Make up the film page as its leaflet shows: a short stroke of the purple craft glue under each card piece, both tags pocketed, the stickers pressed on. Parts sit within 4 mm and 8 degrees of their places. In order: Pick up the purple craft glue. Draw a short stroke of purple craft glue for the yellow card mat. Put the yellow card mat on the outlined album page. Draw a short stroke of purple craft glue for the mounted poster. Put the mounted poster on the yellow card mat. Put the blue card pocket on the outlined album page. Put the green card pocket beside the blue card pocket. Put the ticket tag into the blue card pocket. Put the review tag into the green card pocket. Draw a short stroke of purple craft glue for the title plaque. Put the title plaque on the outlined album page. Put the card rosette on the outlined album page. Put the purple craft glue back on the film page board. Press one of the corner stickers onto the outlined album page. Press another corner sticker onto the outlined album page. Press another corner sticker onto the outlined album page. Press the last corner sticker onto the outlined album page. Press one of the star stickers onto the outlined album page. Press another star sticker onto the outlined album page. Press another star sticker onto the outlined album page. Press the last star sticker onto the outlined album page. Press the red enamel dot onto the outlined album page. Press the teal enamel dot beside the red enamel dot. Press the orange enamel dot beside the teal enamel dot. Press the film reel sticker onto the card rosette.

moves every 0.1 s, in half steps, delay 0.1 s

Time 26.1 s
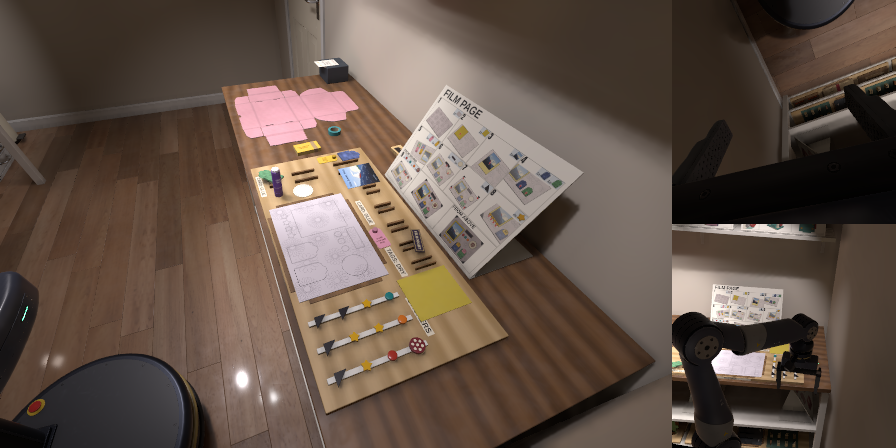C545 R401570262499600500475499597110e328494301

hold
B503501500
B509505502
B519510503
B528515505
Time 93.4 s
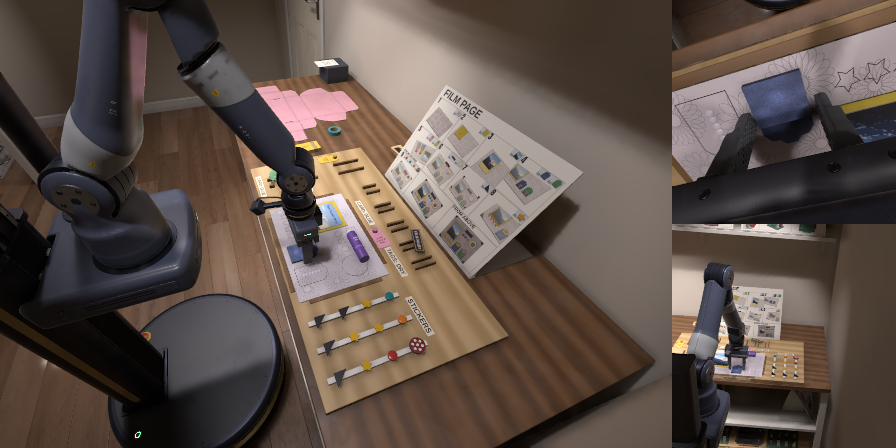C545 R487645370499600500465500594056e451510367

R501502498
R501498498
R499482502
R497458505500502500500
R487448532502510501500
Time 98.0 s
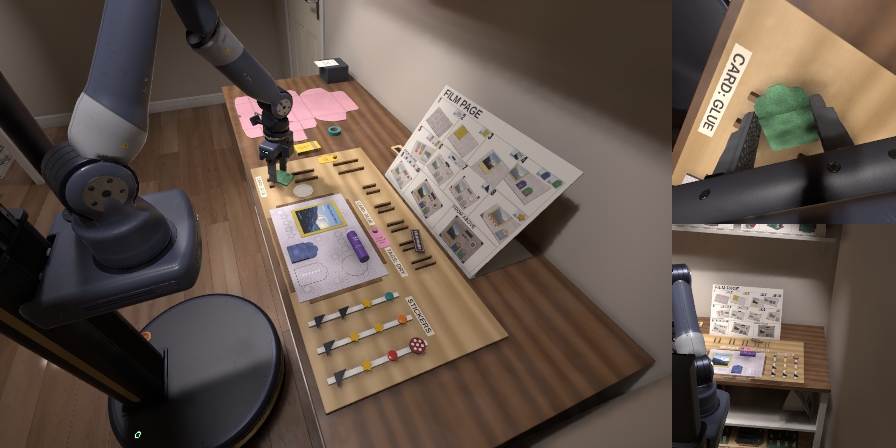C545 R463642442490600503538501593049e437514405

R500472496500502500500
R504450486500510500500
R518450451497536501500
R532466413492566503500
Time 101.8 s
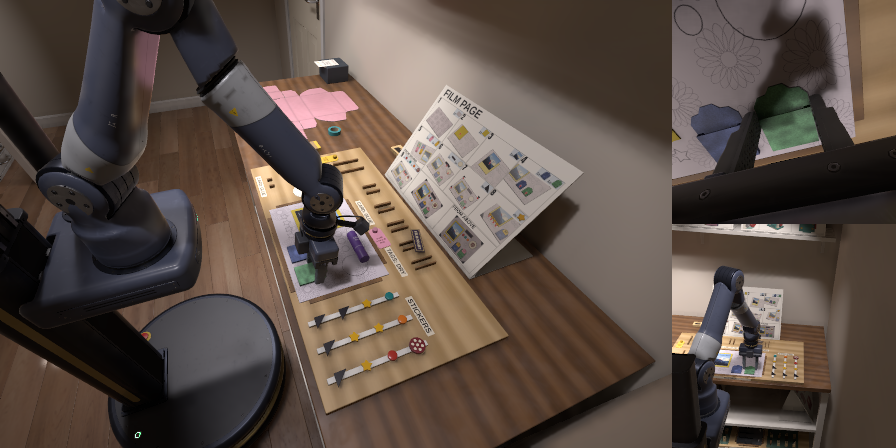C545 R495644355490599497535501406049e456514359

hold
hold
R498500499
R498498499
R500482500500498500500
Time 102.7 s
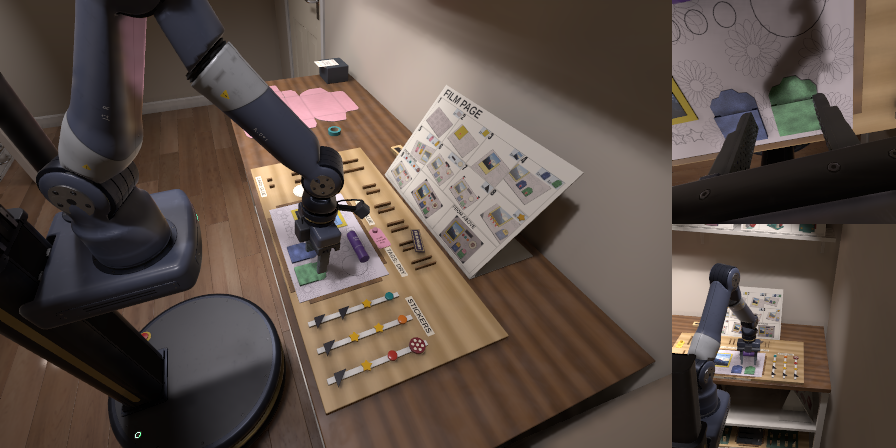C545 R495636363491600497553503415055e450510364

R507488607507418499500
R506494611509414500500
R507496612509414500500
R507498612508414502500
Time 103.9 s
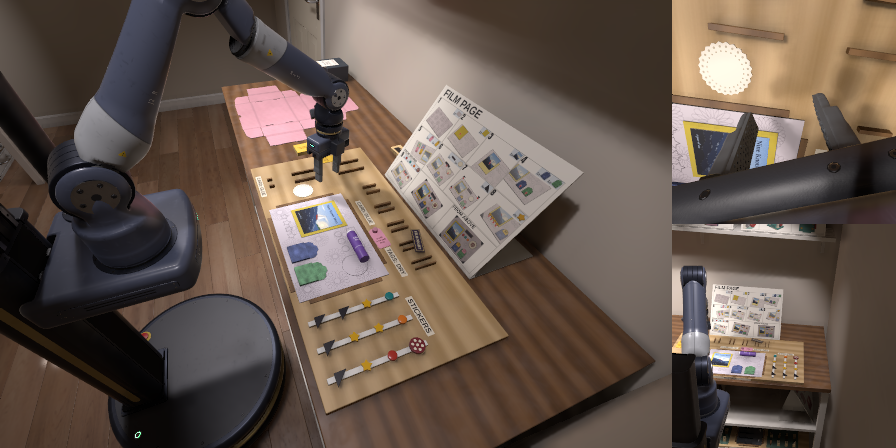C545 R501633436497600498558503581055e450519399

R508496610504414500500
R508496610504414497500
R506496605504416497500
R505494593503426499500
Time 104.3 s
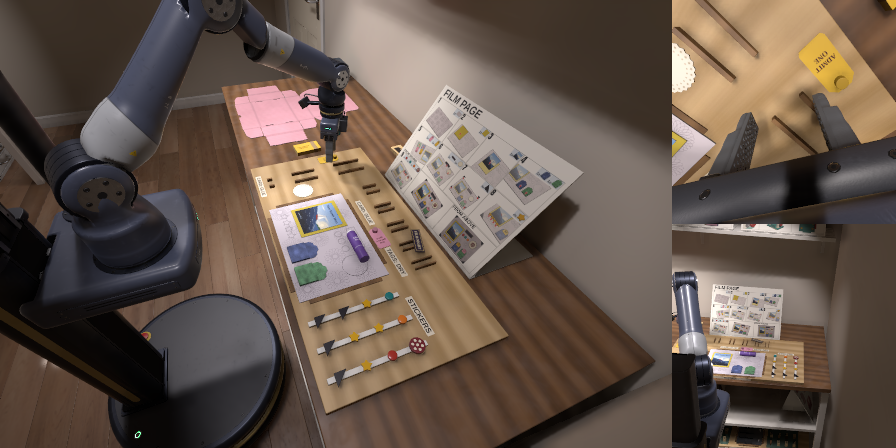C545 R503632463498600499489501599055e451529411

R506496573503442499500
R503498546503462499500
R500498518501484498500
hold
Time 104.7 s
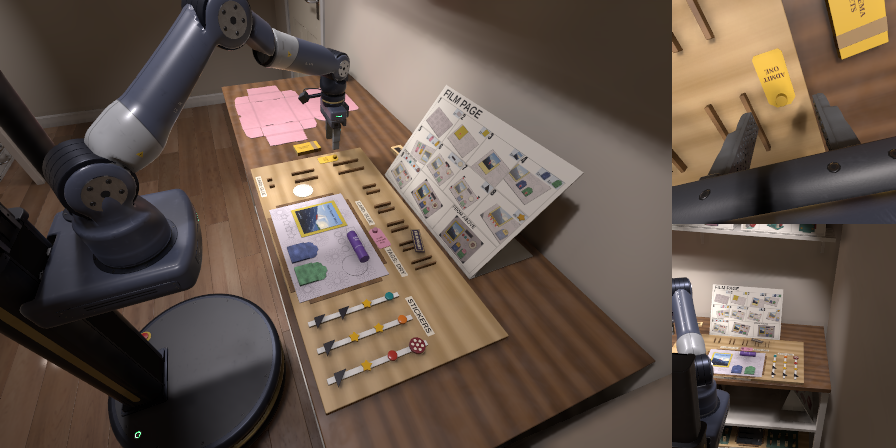C545 R504632471499600499467501594055e451535417

hold
R499498497
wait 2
R498496495
hold
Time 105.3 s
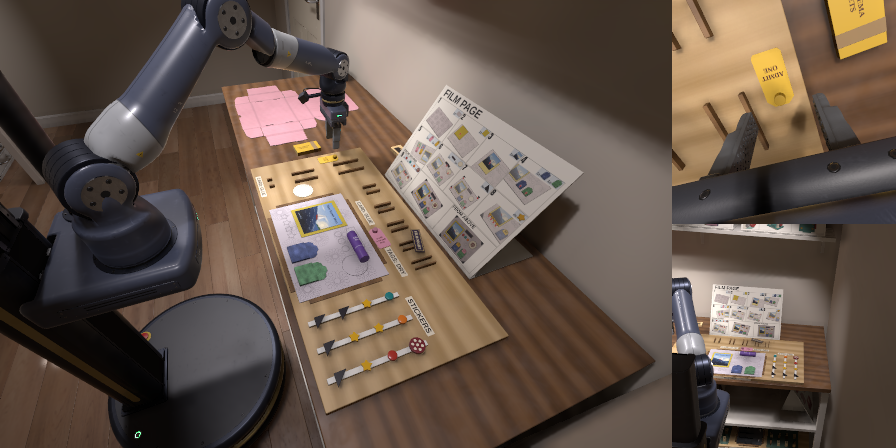C545 R504631471499600499467501594055e451535417

hold
hold
R502512496502500501470
R504526495
R505532494
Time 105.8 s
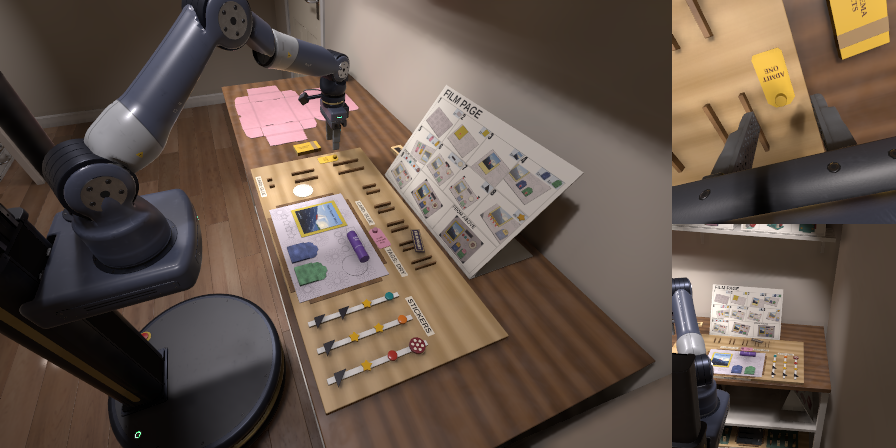C545 R505634471499600500467500594043e452536417

R505530494
R505528494
R503528495
R502522496
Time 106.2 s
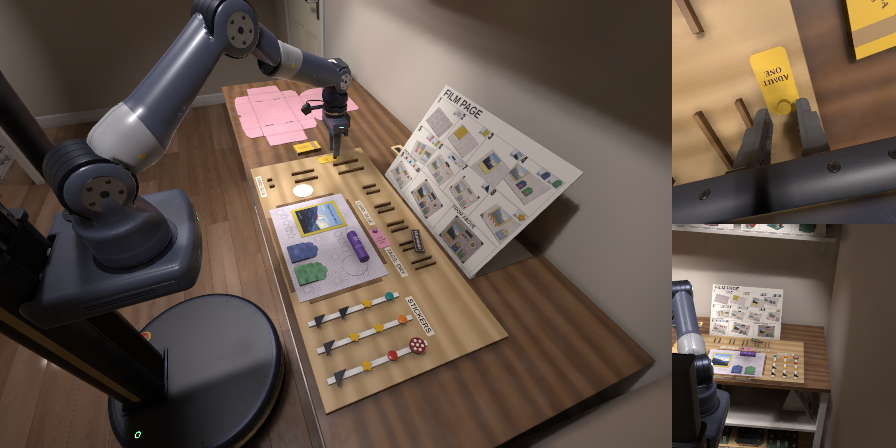C545 R506641470499600500467500594025e454540418

R499516497
R499510497
hold
hold
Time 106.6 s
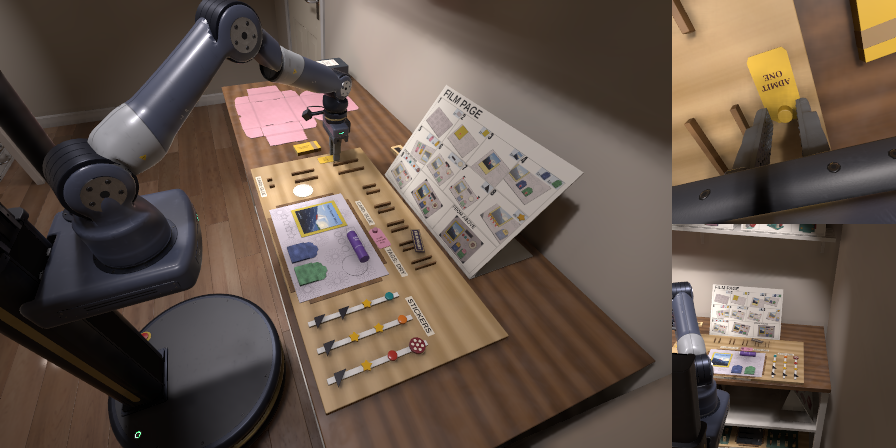C545 R506644470499600500467500594025e455541419

hold
R498498499500500500484
hold
hold
R499496497
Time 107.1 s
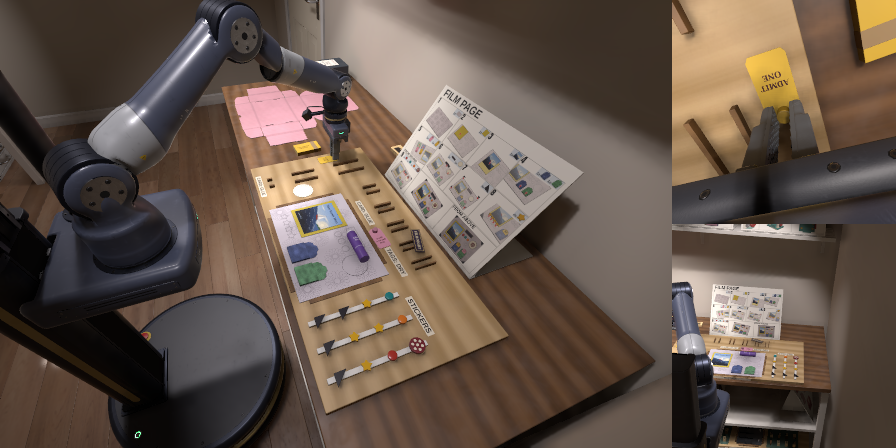C545 R506644470499600500467500594013e455541419

hold
R499498497501500498497
R499498497500500500497
R499498497500500500505
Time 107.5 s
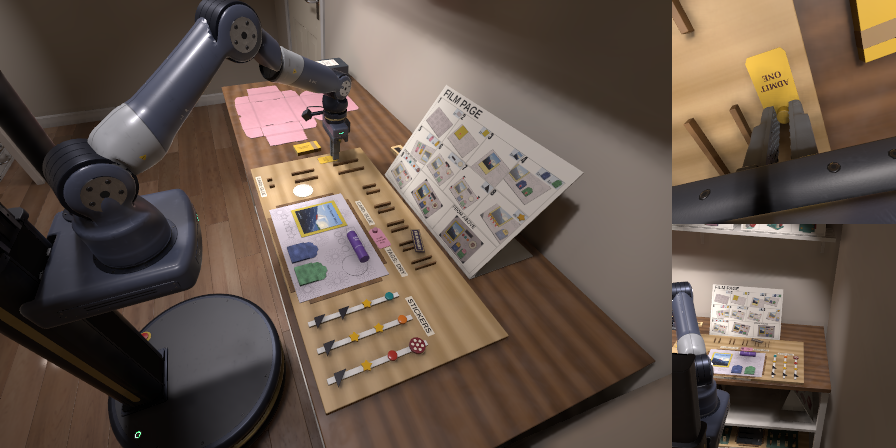C545 R506644470499600500467500594012e455541419

R499498497
hold
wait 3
R500472496
R500448487
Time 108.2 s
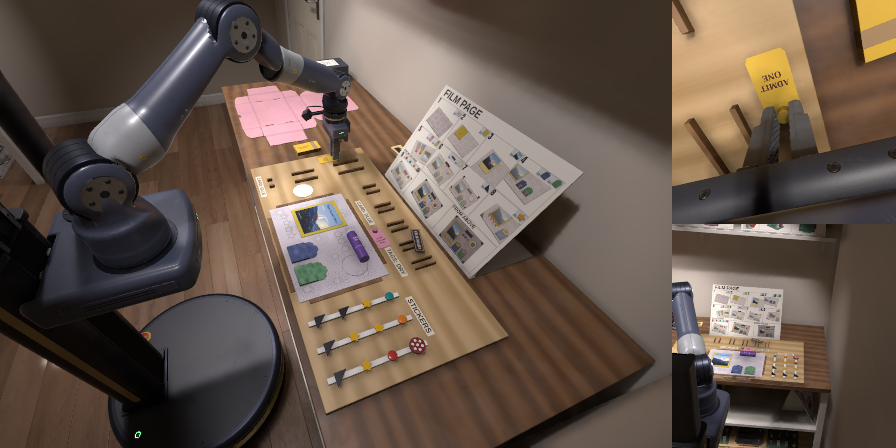C545 R506644470499600499467500594012e454540418

R500446449
R498462409500498500500
R499478385
R497490375501500498500
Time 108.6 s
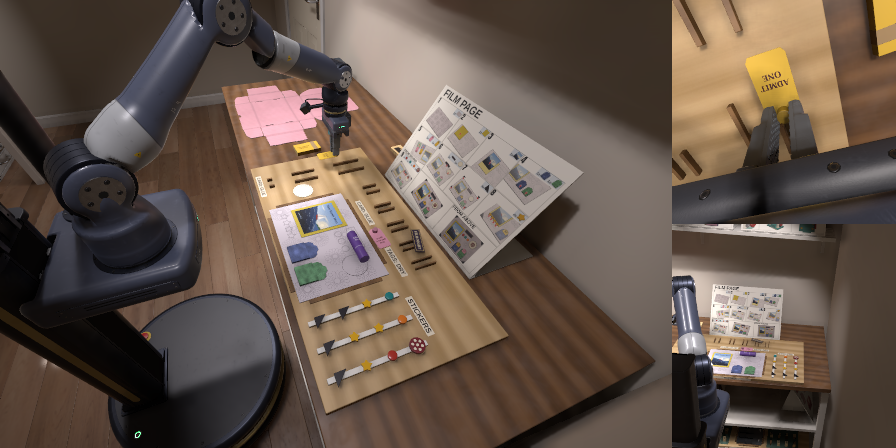C545 R506634456500600500466500594012e452527408

R497496373
R499494369
R499494369
R498496371498500499500
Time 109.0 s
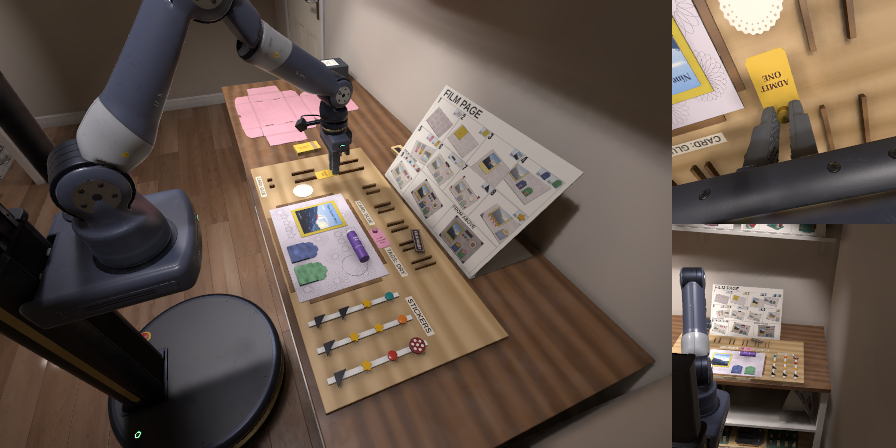C545 R505633429500600501467499594012e451517393

R498496373499498497500
R499496374
R499496369
R500498372
